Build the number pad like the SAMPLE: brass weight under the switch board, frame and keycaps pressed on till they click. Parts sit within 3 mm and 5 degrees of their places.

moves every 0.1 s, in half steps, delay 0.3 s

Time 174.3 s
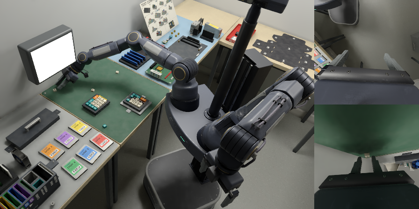C546 R382758519435563457556500417030e492690553 L564677336500600500542500409110e620613390

hold
hold
hold
hold
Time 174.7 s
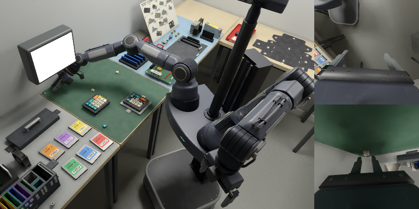C546 R378758516435563457556500417030e488692549 L564677336500600500542500409110e620613390

hold
R503496499
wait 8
R501504498
R501510498
R503514499
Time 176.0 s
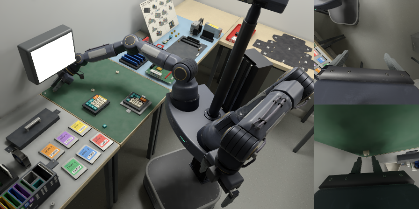C546 R378758516435563457556500417030e488692549 L564677336500600500542500409110e620613390

R502512501
R502508501
hold
hold
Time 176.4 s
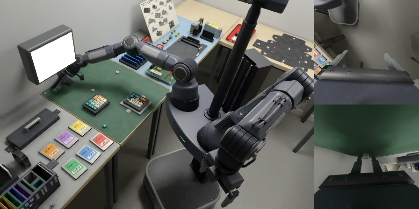C546 R378760516435563457556500417030e488694548 L564677336500600500542500409110e620613390

R502498501500500500483
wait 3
R503498499
hold
R503496499
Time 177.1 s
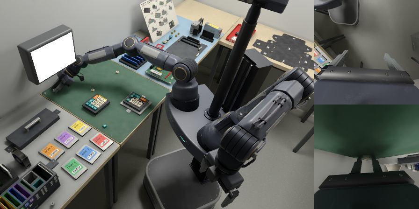C546 R377761516435563457556500417030e488695548 L564677336500600500542500409110e620613390

R504490501
R507484504500500500495
R520482517
R537486529
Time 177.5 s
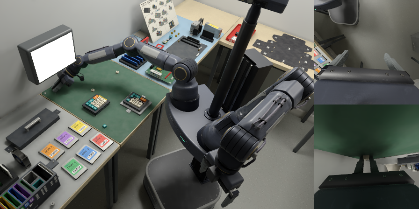C546 R378761516435563457556500417017e488695548 L564677336500600500542500409110e620613390

R556490546
R570494557
R581496567
R583498567
